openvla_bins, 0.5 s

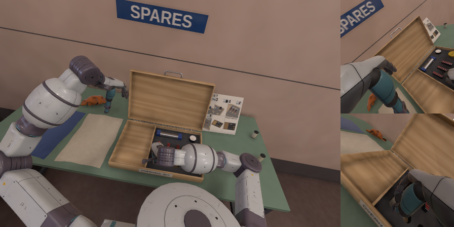R -91 272 974, -15 71 69, -15 -71 69, 24, tips 20 34 154, 29 78 155, 6 78 154. L -274 -57 824, -13 73 68, -44 57 -70, 119, tips 21 14 152, 30 -130 154, 6 -130 154. Base. Camera 928, 13 -73 -67

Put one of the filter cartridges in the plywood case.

128 128 128 128 128 128 61 127 119 130 128 135 130 128 133 129 128 128 128 128 128 128 255 128 128 128 128 128 128 128 128 128 128 128 128
